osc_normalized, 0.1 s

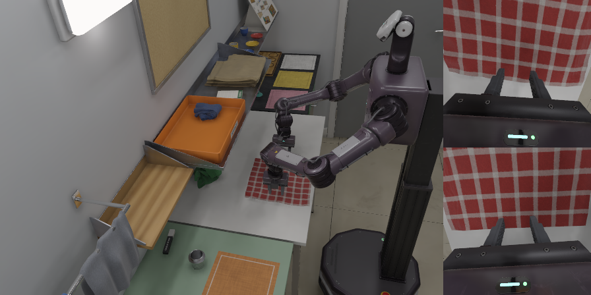R 499 -115 47, -1 17 -98, 100 4 0, 46. L 490 145 46, 0 -17 -99, -100 -3 0, 46. Base. Camera 258 1483 1324, 27 -76 -59, -96 -28 -8

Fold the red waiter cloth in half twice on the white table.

[-0.003, 0.000, -0.048, 0.000, 0.000, 0.000, 0.16, -0.002, -0.002, -0.048, 0.000, 0.001, -0.006, 0.16, 0.000, 0.000, 0.000]
